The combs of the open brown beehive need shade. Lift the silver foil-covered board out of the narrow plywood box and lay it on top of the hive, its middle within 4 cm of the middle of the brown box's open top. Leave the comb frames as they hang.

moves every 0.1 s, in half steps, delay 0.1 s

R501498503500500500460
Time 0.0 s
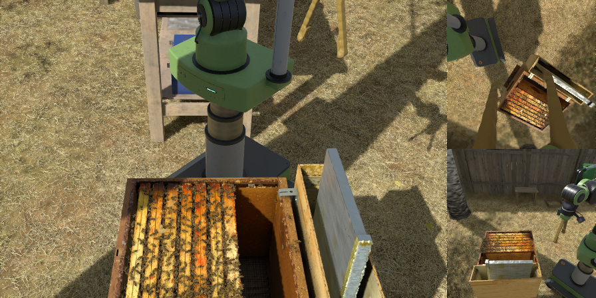C540 R562643513501600499572499431096e508554643

R494502494500500500460
R481504482500500500460
R466508465500498500462
R454514450499496502500
R449520435496494502500
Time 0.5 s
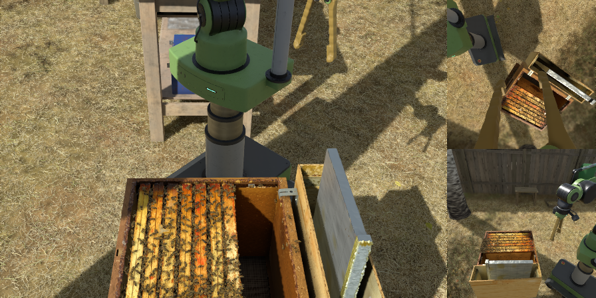C540 R556645507501600499573499431071e509554641

R453522423493488503500
R464524416492482504500
R482530411489476505500
R502530417488470507500
R518528426487468506500
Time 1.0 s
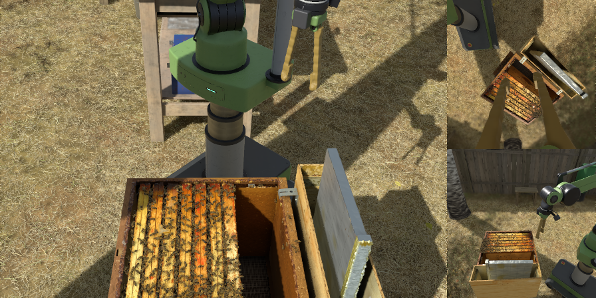C540 R546652485499600493583497444054e513555627

R531526434487468506500
R536524442487468506500
R543522447487468506500
R545522451487468506500
R546524452485468504500
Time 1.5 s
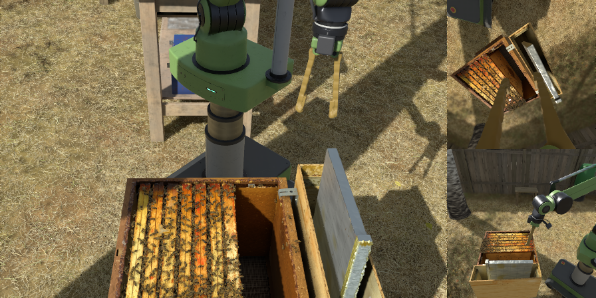C540 R555659468498598482596497472054e517557614

R548526450485468504500
R548532446487468506500
R550540439489470505500
R540544443492480502500
R529548449
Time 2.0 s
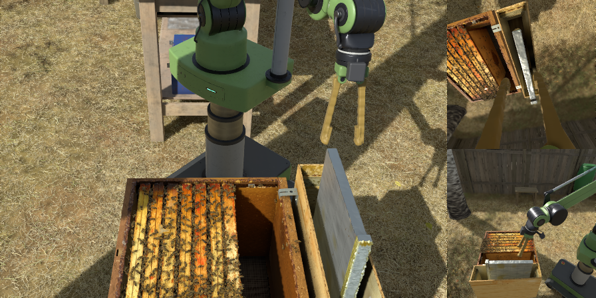C540 R568668453500596471600500500054e523561602

R514544464498498499500
R505538477
R501522491
hold
R503500502
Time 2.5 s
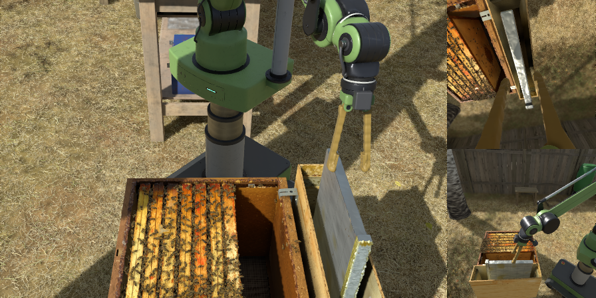C540 R570678446501595470600500502054e527566592

hold
hold
R502498501
hold
R503496502
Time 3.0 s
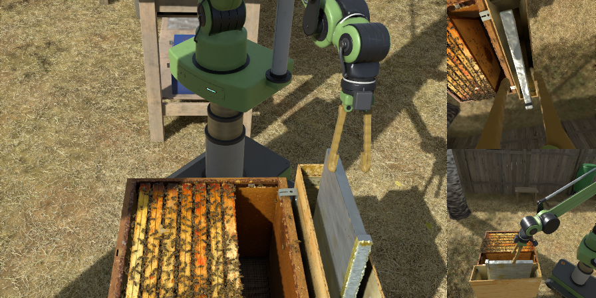C540 R570678446501595469600500502054e527566592

hold
hold
hold
R502522494
R501544484
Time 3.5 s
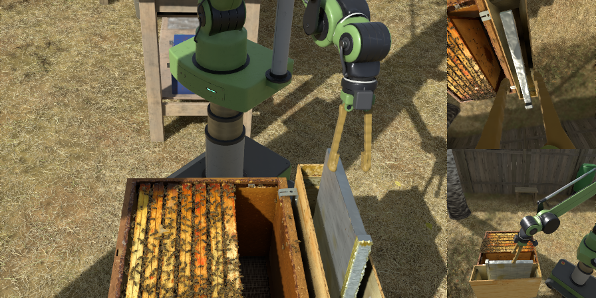C540 R570678446501595469600500502054e527566592

R500556478
R499552483
R502542487
R502532489
R501514496
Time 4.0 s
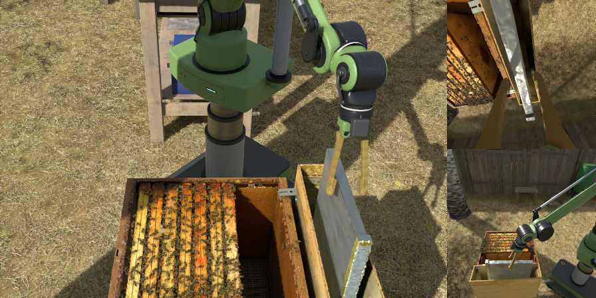C540 R570692441501595469600500502054e530570584

R500504500
hold
hold
R502498501499500502468
hold
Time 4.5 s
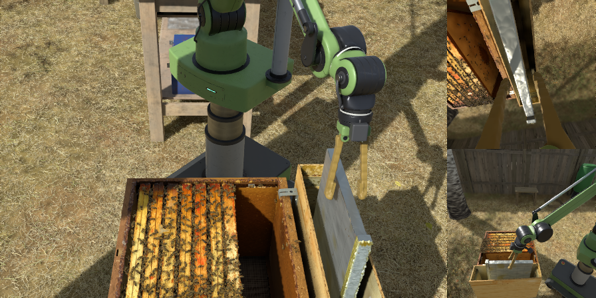C540 R570693440501595469600500502054e530571582

R503498502500500500500
hold
hold
hold
hold
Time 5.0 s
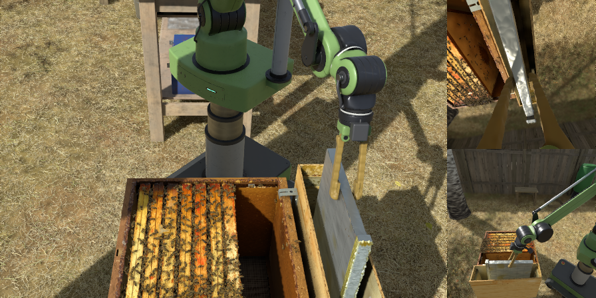C540 R570693440500595469600500502027e530571583

hold
hold
R502490501500500500497
R502480501
R501464503
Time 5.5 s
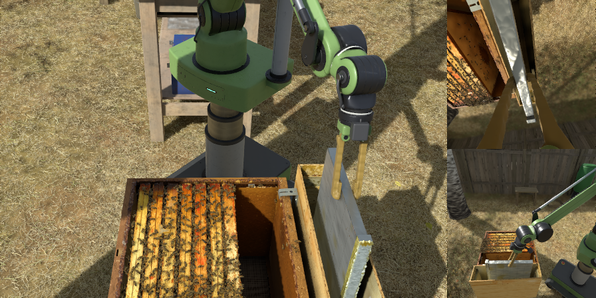C540 R570692440501595469600500502024e530571583

R502448504
R502430504
R503418502
R503408502
R503400502
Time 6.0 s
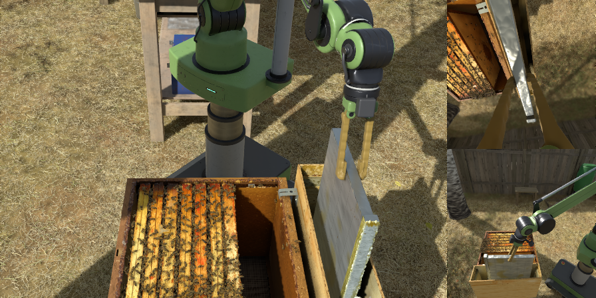C540 R570676440500595470600500502024e528568588

R503396502
R503396502
R502398501
R502396501
R501398503
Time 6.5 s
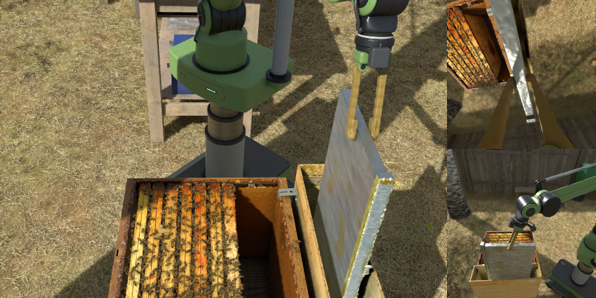C540 R570649440500595470600500502024e526565594

R503398502
R501398503
R501398503
R498398503
R494400501
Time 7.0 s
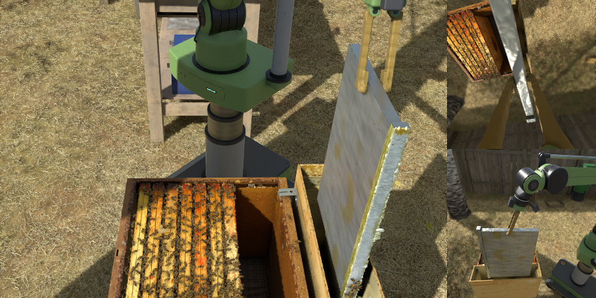C540 R570622440500595470600500502024e525564596

R487412501500500500500
R482430502
R477456502
R474478502
R483492501
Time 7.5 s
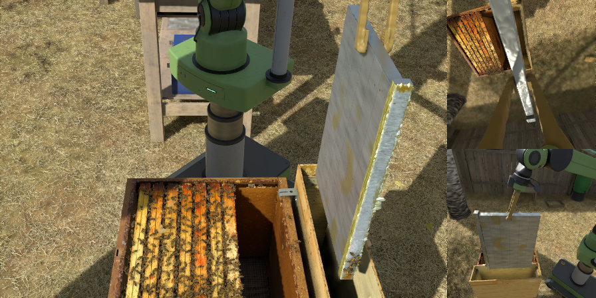C540 R565604440501596470600500502024e525565594

R495494504
hold
hold
R496496502
R489494502
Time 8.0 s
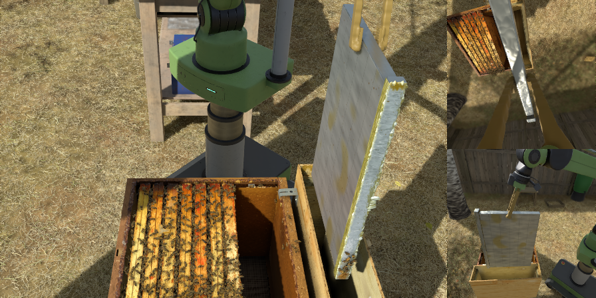C540 R563603440501595470600500502024e524564595

R474494502
R463498502
R457506503
R457514503
R465528503
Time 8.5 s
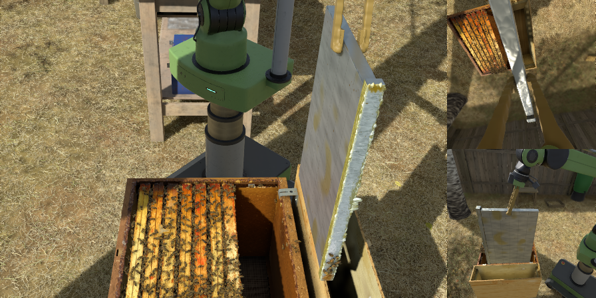C540 R554605440501595470600500502024e521563597

R474542502
R493550503
R508550503
R521544502
R528540502
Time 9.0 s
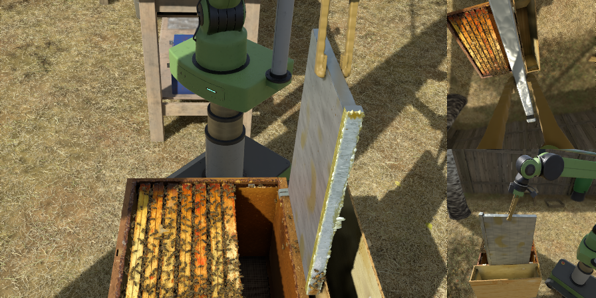C540 R551618440501595470600500502024e519562600

R522532503
R515524503500498500500
R505514503
R498510503499500497500
R484506502501500496500
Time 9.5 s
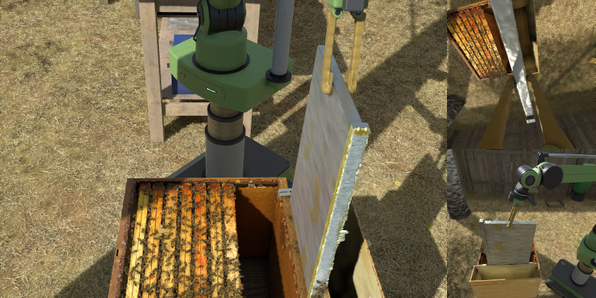C540 R554625440501595470600500502024e520562599

R473502501500500493500
R457504500501500488500
R438506500501500484500
R416510500502500479500
R403514498499500476500
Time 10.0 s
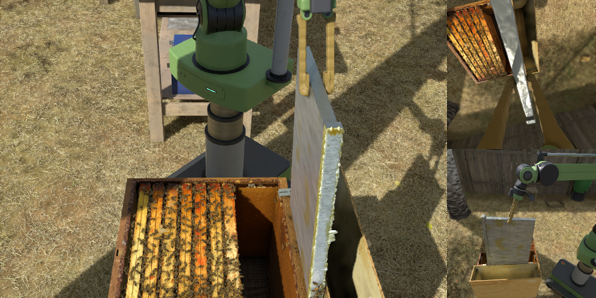C540 R542626440511595470599489503024e516561602

R396518498500500474500
R395522500500500474500
R397526499500500474500
R399530500500502474500
R402536500500502474500
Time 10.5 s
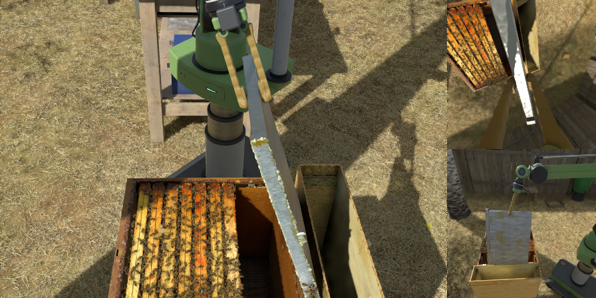C540 R514632439535589471593464502024e506560603

R406540500500500474500
R409546500500500474500
R412550499502500472500
R413554500502500472500
R415558499500500474500
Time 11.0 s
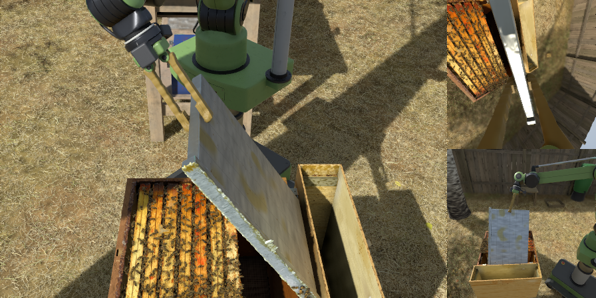C540 R489645438557577471581441502024e495564595

R421562500500500474500
R423568500500500474500
R426572499502500472500
R431574500502500472500
R433578499502500475500
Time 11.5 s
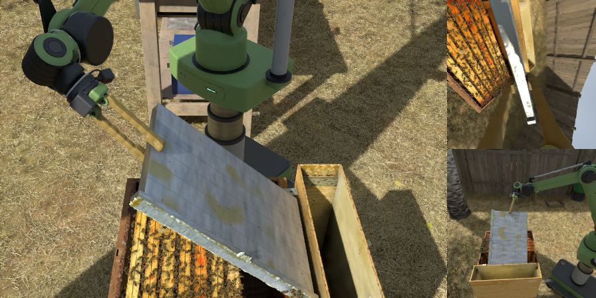C540 R467663438576559471562422502024e479574580

R438580500502500475500
R441584499500500474500
R444586501500500474500
R451590501500500474500
R455592499500500474500
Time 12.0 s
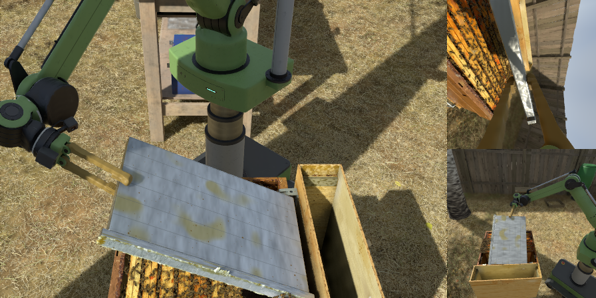C540 R451687437588538471540408501024e461593565

R460594500502500472500
R464596500502500472500
R473598501500498474500
R478598500501498477500
R486584500502500479500
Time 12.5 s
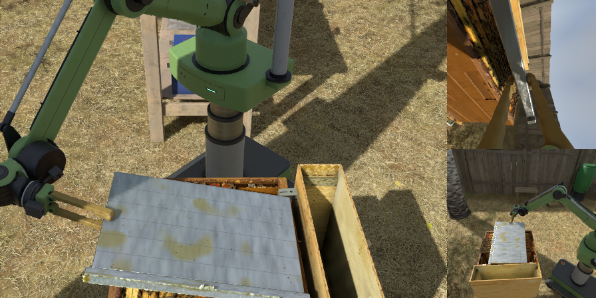C540 R441713437595513472514401501024e445621551

R493566500501500484500
R499546502501500488500
R499528502500500493500
R502512501
R502502501500500500500
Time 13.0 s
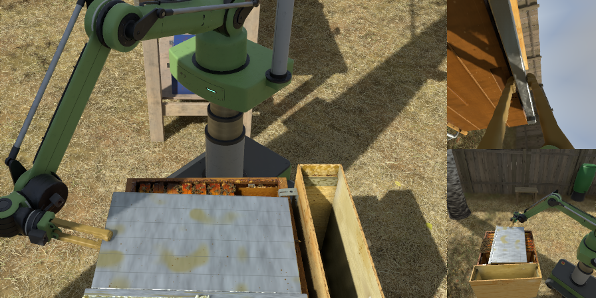C540 R440728437596501472501400500024e439641546

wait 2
R500496500
hold
R500496500
R498496499
hold
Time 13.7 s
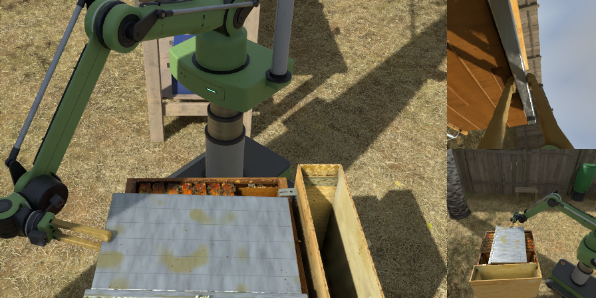C540 R440728437596501472501400500024e439642545

hold
hold
R502496501500500500522
hold
hold
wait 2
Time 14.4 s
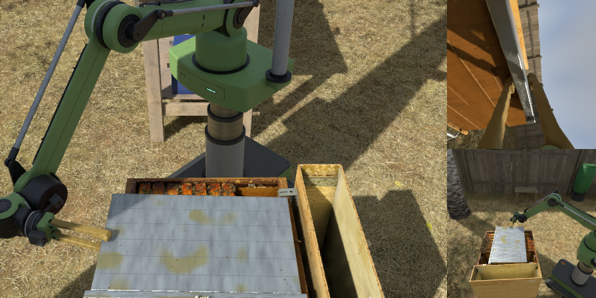C540 R439728437596501472501400500034e439642545

hold
hold
hold
R488498499
R467496500500502500500
R440490501500504500500
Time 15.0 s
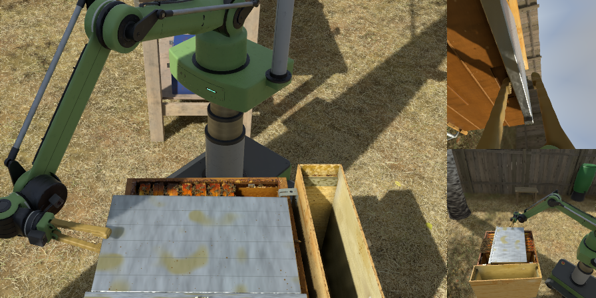C540 R439728437596501472501400500046e439642545

R416476500500506500500
R416466500500508500500
R438464500500508500500
R466472501
R486484500
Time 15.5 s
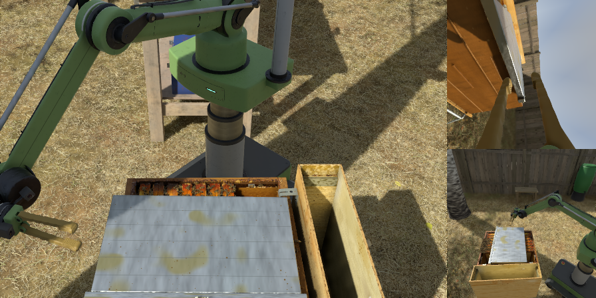C540 R420722436594501467501400500046e432645550

hold
hold
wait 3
R502500501
hold
hold
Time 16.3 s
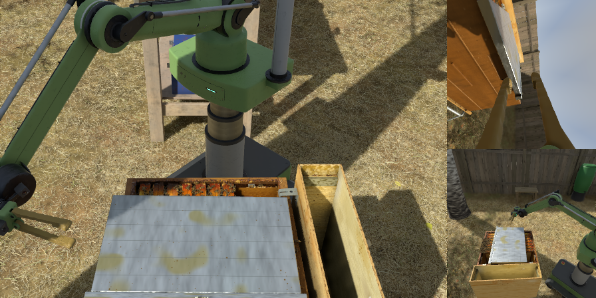C540 R418720436594501467501400500046e431644550

hold
hold
hold
hold
hold
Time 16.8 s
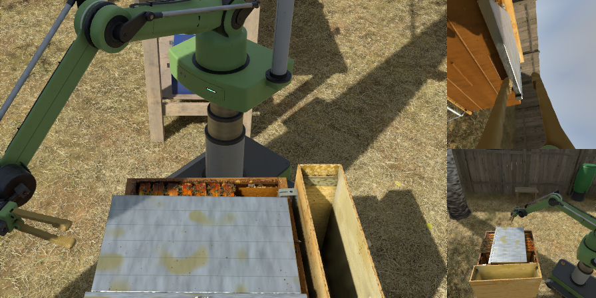C540 R418720436594501467501400500046e431645550

hold
hold
hold
hold
hold
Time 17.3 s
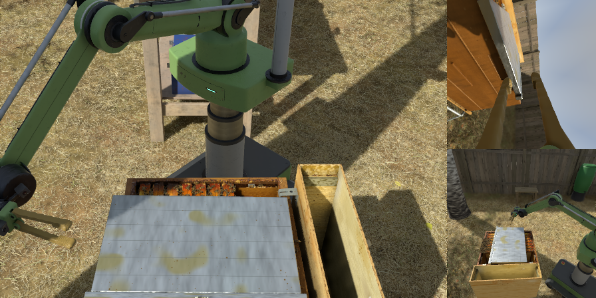C540 R418720436594501467501400500046e431645550

done
